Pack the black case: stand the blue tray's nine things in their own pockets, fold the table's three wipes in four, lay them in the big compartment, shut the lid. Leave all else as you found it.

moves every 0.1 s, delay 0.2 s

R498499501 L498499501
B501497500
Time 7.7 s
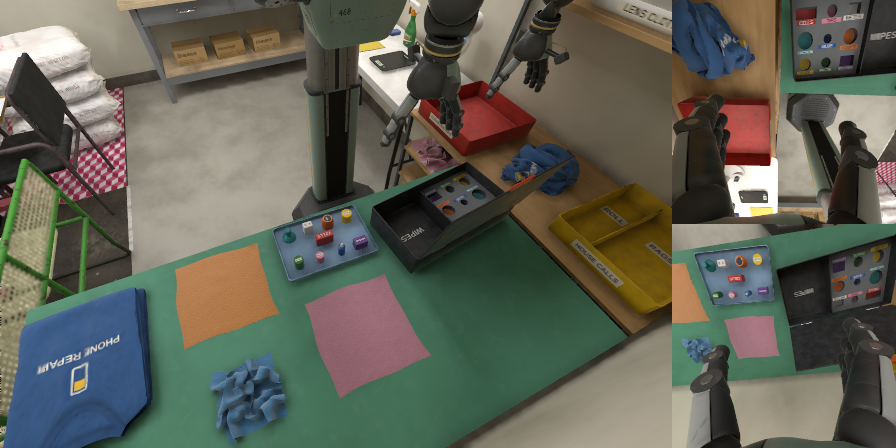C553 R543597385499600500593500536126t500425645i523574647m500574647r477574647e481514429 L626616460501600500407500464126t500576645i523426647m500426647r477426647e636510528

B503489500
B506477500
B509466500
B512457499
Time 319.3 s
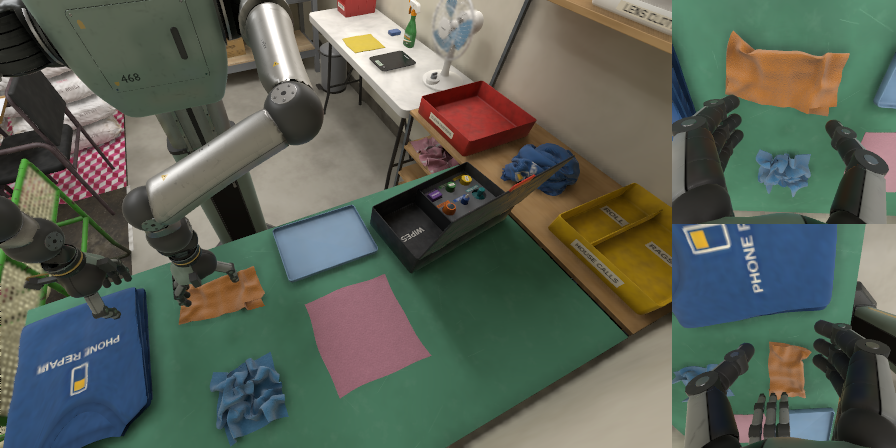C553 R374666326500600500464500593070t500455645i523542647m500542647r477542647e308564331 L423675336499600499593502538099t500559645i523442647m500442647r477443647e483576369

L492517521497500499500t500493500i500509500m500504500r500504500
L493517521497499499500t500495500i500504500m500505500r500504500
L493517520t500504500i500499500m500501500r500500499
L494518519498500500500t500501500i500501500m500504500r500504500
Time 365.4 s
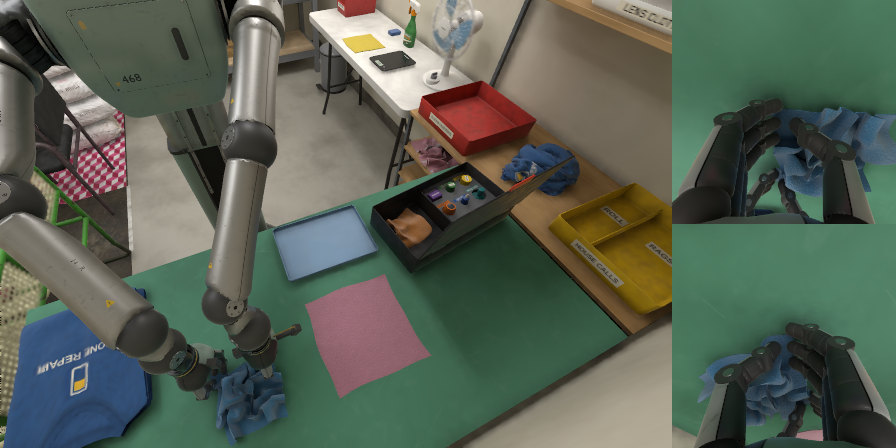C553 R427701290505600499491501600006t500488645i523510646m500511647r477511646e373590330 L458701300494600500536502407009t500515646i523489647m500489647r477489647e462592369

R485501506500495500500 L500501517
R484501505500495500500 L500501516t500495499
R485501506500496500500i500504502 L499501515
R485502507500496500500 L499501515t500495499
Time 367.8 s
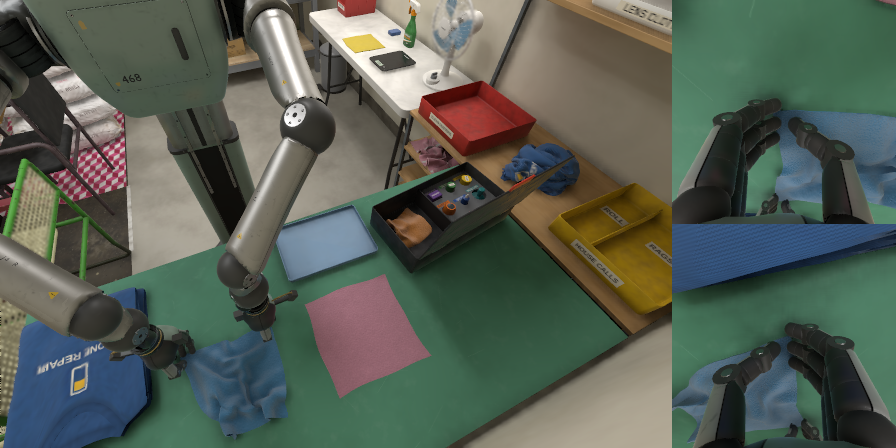C553 R405701301503600502469499595005t500487644i523510646m500510646r477511646e348585325 L455700320495600500536502407008t500515646i523488647m500489647r477489647e488585372

R493500514501497503500r500499500 L496501518502500499500t500495499
R494500514t500502500 L496501518t500494498
R494500514 L496501517
R494501515m500501501 L496501517t500495498
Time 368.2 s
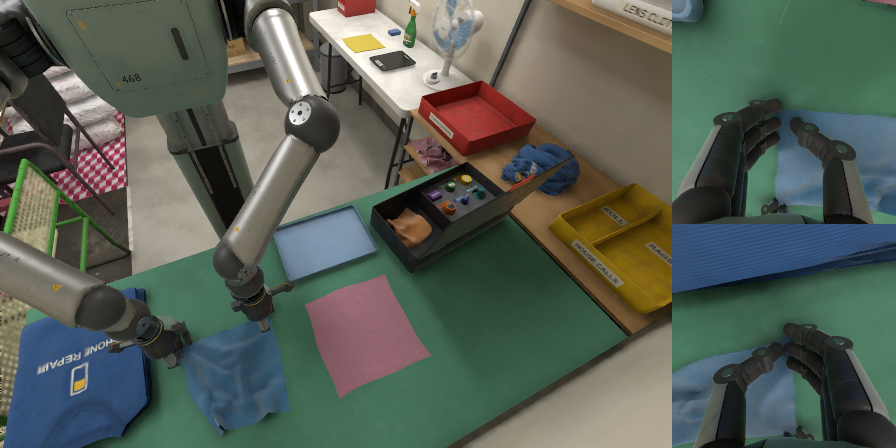C553 R401702307499600503464497593000t500490643i523508646m500508645r477508645e346585325 L453700327497600502536503407007t500514646i523489647m500489647r477489647e491584373

R495501515 L495500516
R495501516 L495500515
R494501515t500500501 L496500514
R494501515t500499500m500502501r500502501 L496500514t500499500
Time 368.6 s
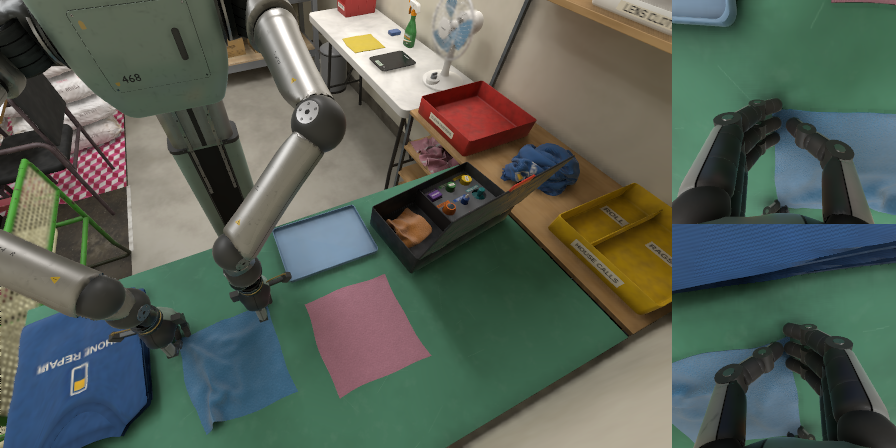C553 R399702313499600502464497593000t500490643i523508646m500508645r477508645e342585325 L450701333497600502536503407004t500511644i523489647m500489647r477489647e493585375

R494501516i500501500 L495501515
R494501516t500499500i500501501 L495501515
R494501516m500502501 L496501515t500499500
R495501516t500501500 L496501516t500499500
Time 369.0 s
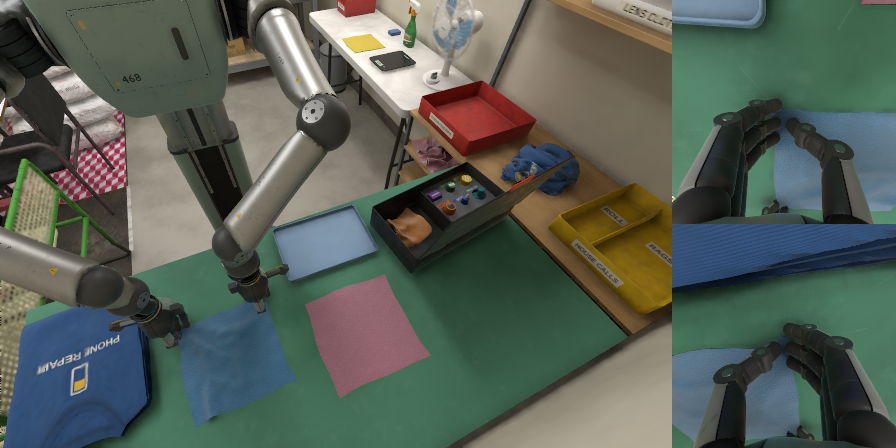C553 R397702318499600502464497593002t500488644i523508646m500508645r477508645e339585325 L449701338497600502536503407004t500511644i523489647m500489647r477489647e495585376

R495501515t500502500m500501501 L496501516t500500501
R495501514 L496501515
R495501512 L496501512
R496501509 L497502510t500498499
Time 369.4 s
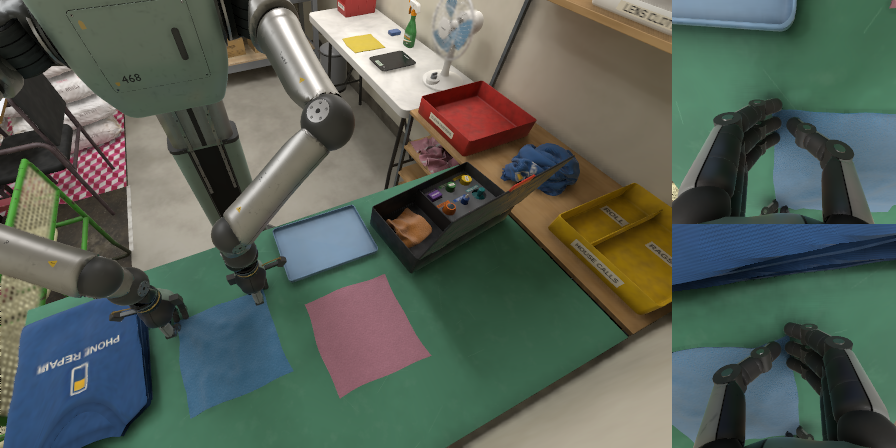C553 R394701324499600502464497593003t500488644i523509647m500508646r477509646e336585325 L446700344497600502536503407006t500513646i523489647m500489647r477489647e497585377

R498501506t500501500 L499502507
hold
Rm500502501 L500502504
Rt500501500 Lt500496499
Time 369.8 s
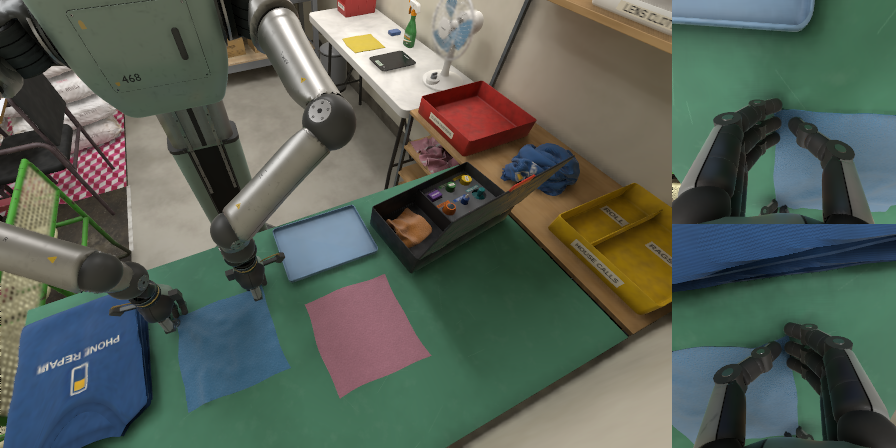C553 R394701326499600502464497593003t500488645i523509647m500508646r477509646e335585326 L446700346497600502536503407007t500514646i523489647m500489647r477489647e498586377

hold
R500497502r500501501 L500498503t500496498
R501489502 L501490503t500496498
R502486500m500501500 L501487500t500498499
R501491500t500499500i500502500m500501500r500501500 Lt500501501
Rm500501500 L500498501t500502501
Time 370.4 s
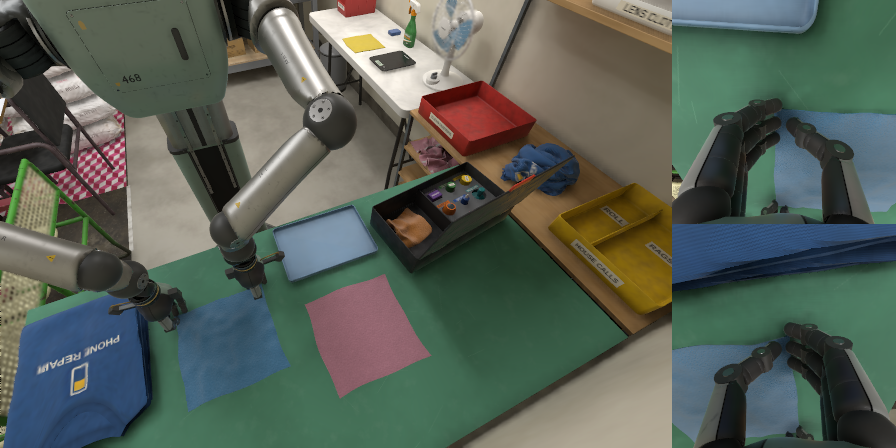C553 R393699326499600503464497593004t500488645i523509647m500510647r477510647e334585325 L446699347497600503536503407004t500511644i523489647m500489647r477489647e498585377

hold
hold
hold
hold
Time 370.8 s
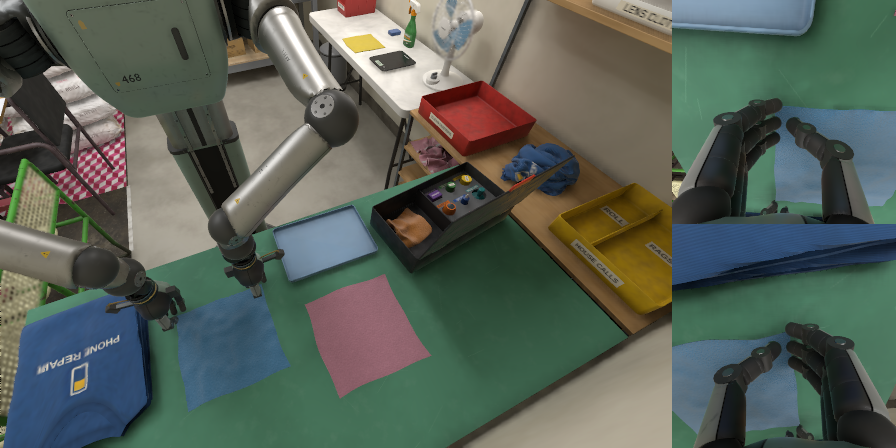C553 R394697326499600503464497593005t500488645i523511647m500510647r477511647e334583325 L446697346497600503536504407005t500512645i523489647m500489647r477489647e499584377

R501499501 L500500499
L500500498
R501500501
hold
L500500501
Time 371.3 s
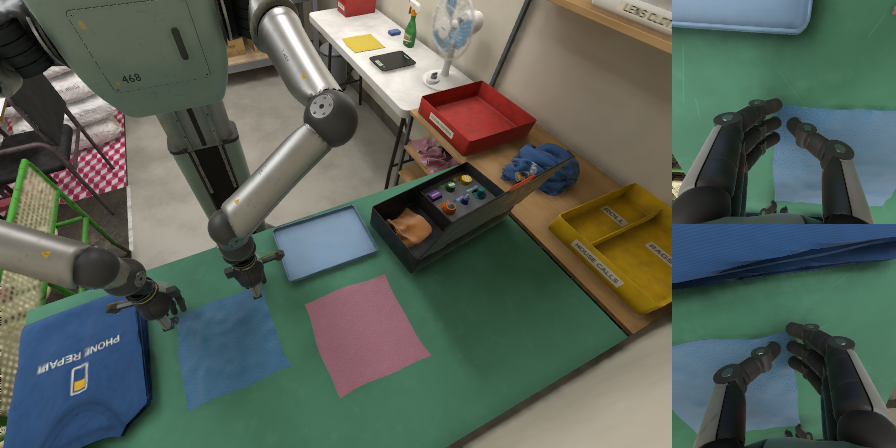C553 R394697326499600503464497593006t500487645i523511647m500511647r477511647e334583325 L446697346497600503536504407005t500512645i523489647m500489647r477489647e498584377

Rm500501500
R502496498500499500500t500496500i500504500m500504500r500504500 L501496498499500500500t500504500i500497500m500496500r500496500
R504491493t500492500i500507500m500508500r500507500 L502491494499499500500t500507500i500493500m500493500r500493500
R508485488500499500500t500489500i500510500m500510500r500510500 L504486488499498499500t500510500i500490500m500490500r500490500
R510481485499498500500t500488500i500512500m500512500r500512500 L506482484t500512500i500488500m500488500r500488500
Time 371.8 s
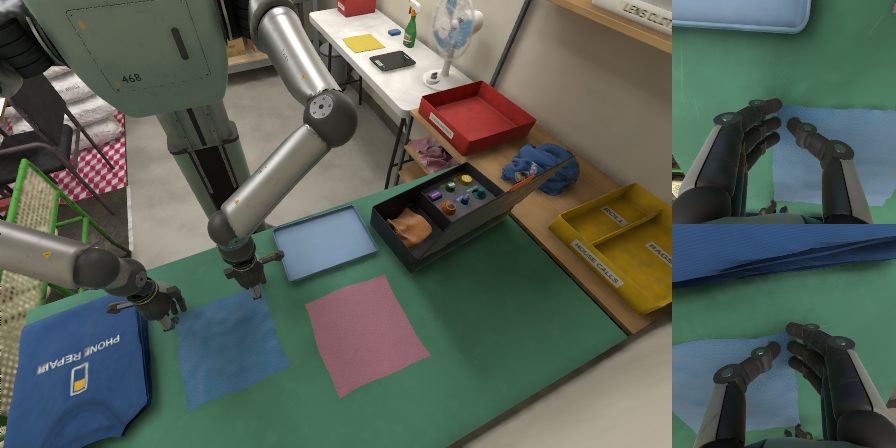C553 R394697326499600503463497593007t500487645i523512647m500511647r477511647e334583325 L446697345497600502536503407006t500513645i523489647m500489647r477489647e498583377

R512479481499497500500t500488500i500512500m500512500r500512500 L506481481499498499500t500513500i500488500m500488500r500488500
R512482480t500487500i500512500m500512500r500513500 L506483480499498499500t500513500i500488500m500488500r500488500
R513488478499499499500t500489500i500510500m500510500r500510500 L507489478500498499500t500512500i500489500m500489500r500489500
R513495476m500507500r500507500 L508495475t500508500
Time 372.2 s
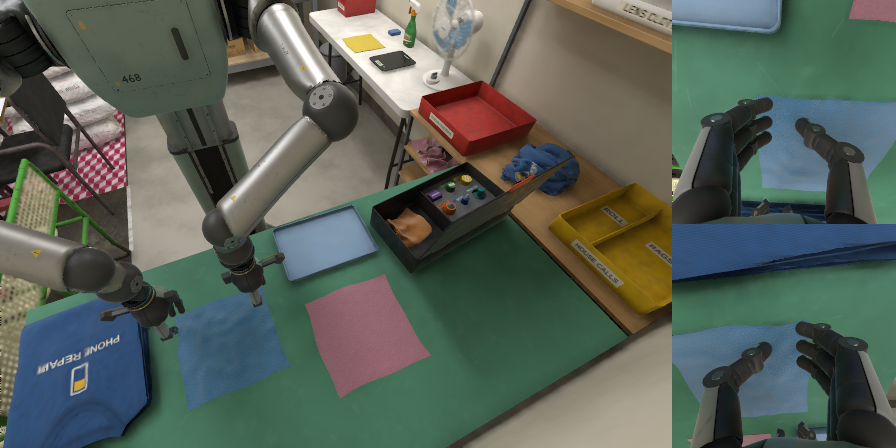C553 R399690319499600502461497592031t500475645i523524647m500524647r477524647e337579324 L448690338498600501539501408030t500524645i523477647m500477647r477477647e498579376

R514499476 L508499476
R513500477 L507501477
R510500482 L506501482
R507500488 L504500488
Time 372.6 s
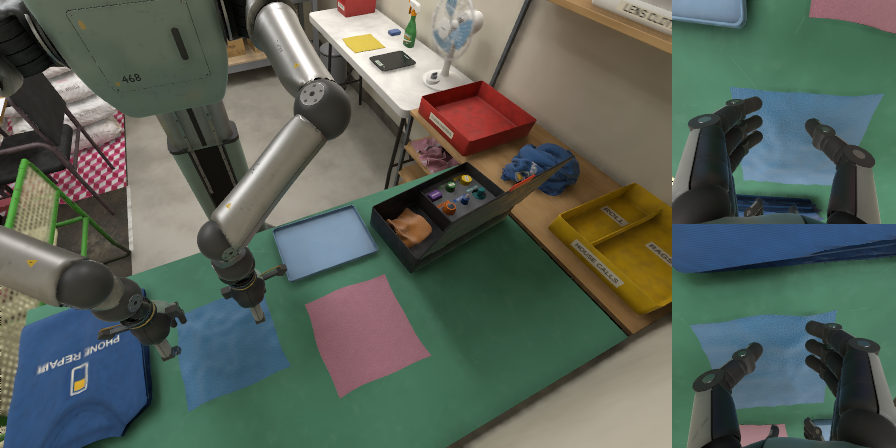C553 R405687308500600502460498592050t500465645i523533647m500533647r477533647e344577323 L452687327499600501540502409050t500535645i523467647m500467647r477467647e494577373

R504500494 L502499494
hold
hold
hold
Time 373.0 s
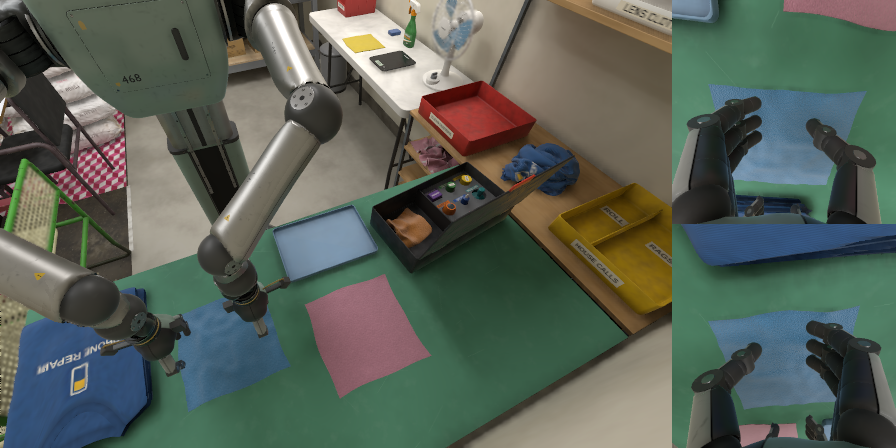C553 R409688302500600502460498592052t500465645i523534647m500534647r477534647e349578323 L454688321499600501540502409052t500535645i523466647m500466647r477466647e491578372

L501500501
L501501501
R500504502 L500504501
R500510502 L499509501
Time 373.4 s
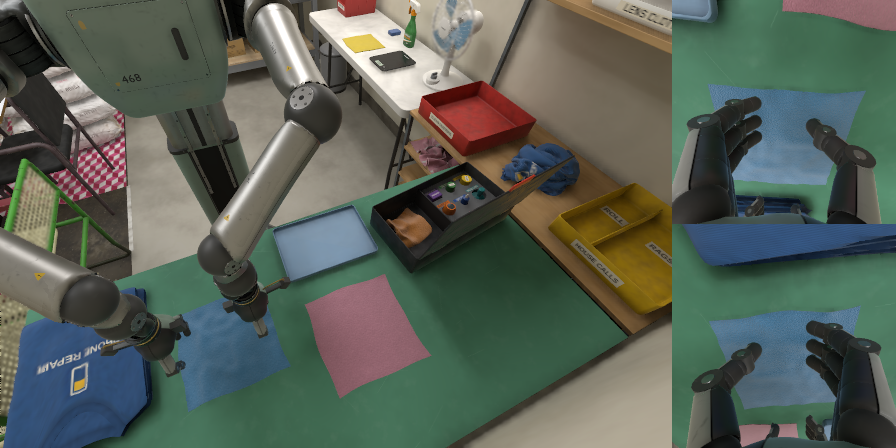C553 R409688302500600502460498592052t500465645i523534647m500534647r477534647e349578323 L454688321499600501540501409052t500535645i523466647m500466647r477466647e491578372

R500515502 L499514501
R500517502 L499517501
R500519502500500501500 L499518501
R500518502e512509503 L499517500
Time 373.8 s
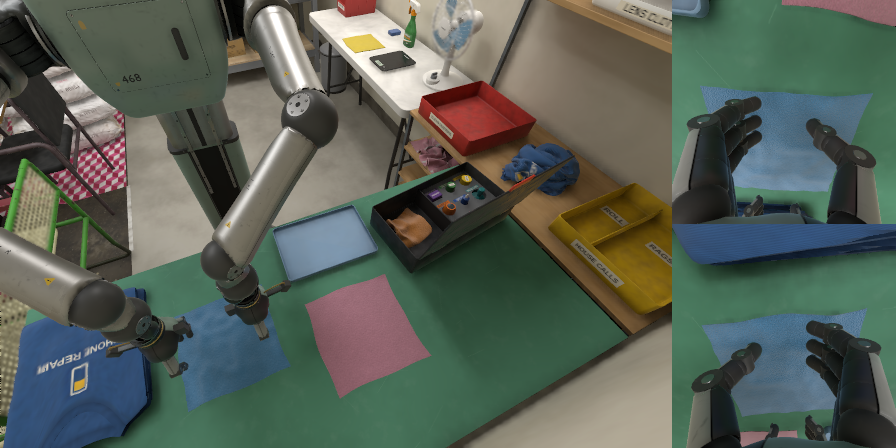C553 R408693302500600502460498592052t500465645i523534647m500534647r477534647e350580324 L454693321499600501540501409052t500535645i523466647m500466647r477466647e489580372

R501513502 L500513501
R500509502 L500508501
L499504501499501500500
hold
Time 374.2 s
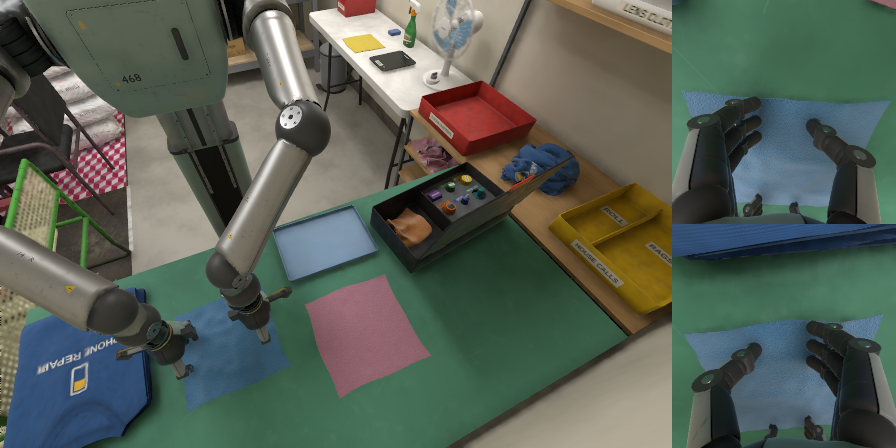C553 R409700303499600502460498592052t500465645i523534647m500534647r477534647e354584325 L453700320499600501540502409052t500535645i523466647m500466647r477466647e486585372

hold
R500499501
hold
R500501501 L500500502
R500502501 L500502502
R500502502 L500503501
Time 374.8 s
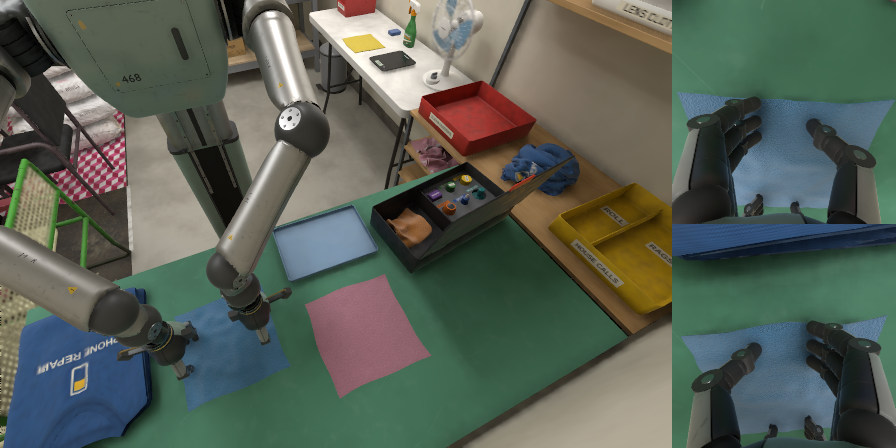C553 R408701302499600502460498592052t500465645i523534647m500534647r477534647e354585325 L453701320499600501540501408052t500535645i523466647m500466647r477466647e485586372

R500503502 L500503501
hold
hold
hold
